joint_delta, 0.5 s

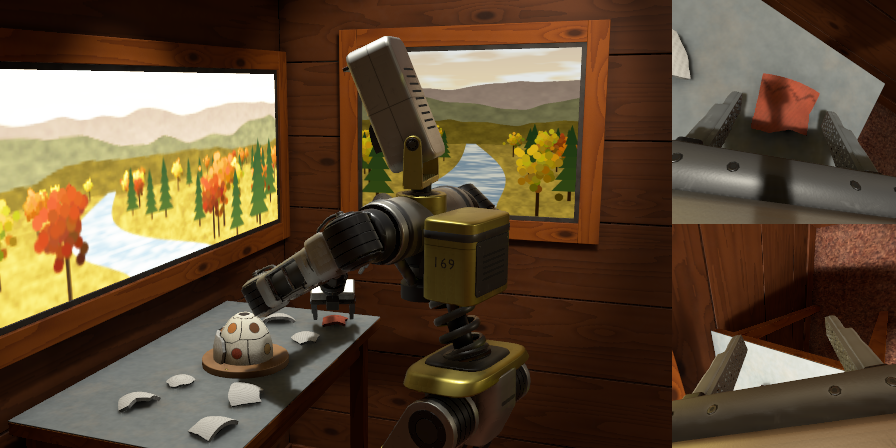R joints 38 68 -36 105 -121 67 -88, 521 -379 127, 57 1 -82, -73 -46 -51, 83. L joints 59 -3 -85 83 -142 62 36, 429 -194 31, 36 -47 -80, -79 -61 1, 85. Torso joints 354. Base. Camera -762 1296 631, 61 -77 -18, -79 -62 -1

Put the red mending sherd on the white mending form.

L491499494492488489504500 B500500500
